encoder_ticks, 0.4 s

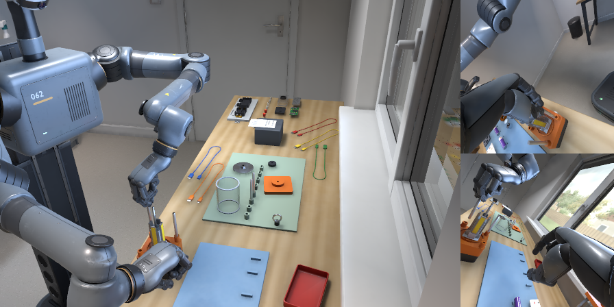R joints 64 35 -29 31 117 -87 -87, 694 -183 178, 4 49 -87, 8 86 50, 18, tips 17 23 123, 26 70 125, 6 44 75, -13 40 67. L joints 73 50 -70 111 107 -58 -37, 471 -35 190, 0 0 -100, 26 97 0, 0, tips 17 -40 124, 24 -56 125, 6 -51 124, -13 -41 60. Torso joints 680. Base. Camera 1133 -595 797, -50 71 -49, 83 56 -3
2781,2441,1717,2397,3382,1063,1061,18,17,23,123,26,70,125,6,44,75,-13,40,67,2884,2621,1257,3309,3261,1394,1630,0,17,-40,124,24,-56,125,6,-51,124,-13,-41,60,680,0,0,2048

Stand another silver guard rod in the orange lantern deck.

2780,2442,1717,2399,3383,1063,1061,18,17,23,123,26,70,125,6,44,76,-13,40,67,2870,2614,1263,3296,3274,1399,1613,0,17,-44,122,24,-53,124,6,-49,124,-13,-41,60,680,0,0,2048
